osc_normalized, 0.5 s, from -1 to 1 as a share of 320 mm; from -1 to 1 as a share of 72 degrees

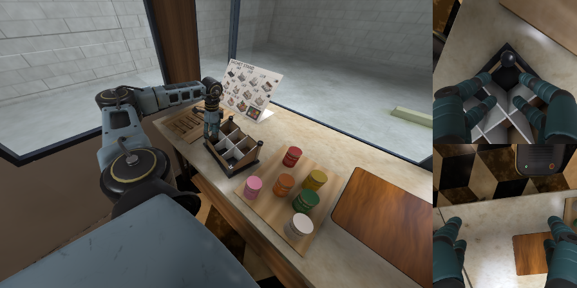R 342 -328 334, 0 0 -100, 0 100 0, 112, tips 19 -66 131, 19 66 131, -19 66 131, -19 -66 131. L 390 515 105, 1 0 -100, 76 65 0, 36, tips 19 26 131, 19 -26 131, -19 -19 129, -19 19 130. Base. Head 55 45. Camera 98 68 561, 40 58 -71, 82 -57 0

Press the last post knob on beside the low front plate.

[0.001, -0.001, -0.001, 0.000, 0.000, 0.000, -1.00, 0.000, 0.000, 0.000, 0.000, 0.000, 0.000, 0.000, 0.000, 0.000, 0.000, 0.000, 0.000, 0.159, -0.374, 0.160, 0.005, 0.001, -0.029, 0.37, 0.000, -0.003, 0.000, 0.000, 0.006, 0.000, 0.000, -0.004, 0.001, 0.000, 0.004, 0.001, 0.000, 0.000, 0.000, 0.000, 0.000]
